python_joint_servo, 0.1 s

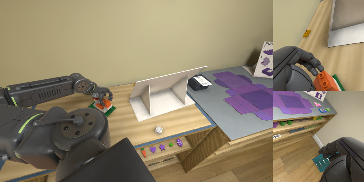R joints -11 123 19 108 104 -53 32, 502 -349 337, 0 0 -100, 100 0 0, 81, tips 13 -10 103, 18 89 104, 3 90 105, -11 90 102, -24 88 86. L joints 84 144 -102 131 82 -41 13, 200 508 114, 0 -12 -99, -92 -39 5, 37, tips 12 -14 104, 20 -63 105, 5 -64 105, -8 -35 48, -18 -35 43. Torso joints 674. Base. Head 55 42. Camera 99 69 571, 43 61 -67, 82 -58 0
right.servo_j([-0.189, 2.142, 0.333, 1.879, 1.807, -0.922, 0.560])
right.gripper.move(0.081)
right.move_thumb(0.013, -0.010, 0.103)
right.move_index(0.018, 0.089, 0.104)
right.move_middle(0.003, 0.090, 0.105)
right.move_ring(-0.011, 0.090, 0.102)
right.move_little(-0.024, 0.088, 0.086)
left.servo_j([1.469, 2.514, -1.783, 2.287, 1.428, -0.708, 0.232])
left.gripper.move(0.037)
left.move_thumb(0.012, -0.014, 0.104)
left.move_index(0.020, -0.063, 0.105)
left.move_middle(0.005, -0.064, 0.105)
left.move_ring(-0.008, -0.035, 0.048)
left.move_little(-0.018, -0.035, 0.043)
torso.move(0.674)
base.move(0.000, 0.000, 0.000)
head.move(0.957, 0.733)

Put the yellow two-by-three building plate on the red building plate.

right.servo_j([-0.190, 2.143, 0.333, 1.879, 1.807, -0.921, 0.561])
left.servo_j([1.452, 2.468, -1.688, 2.263, 1.499, -0.754, 0.184])
left.gripper.move(0.051)
left.move_thumb(0.012, -0.007, 0.104)
left.move_index(0.020, -0.070, 0.105)
left.move_middle(0.005, -0.071, 0.105)
left.move_ring(-0.008, -0.034, 0.052)
left.move_little(-0.018, -0.033, 0.047)
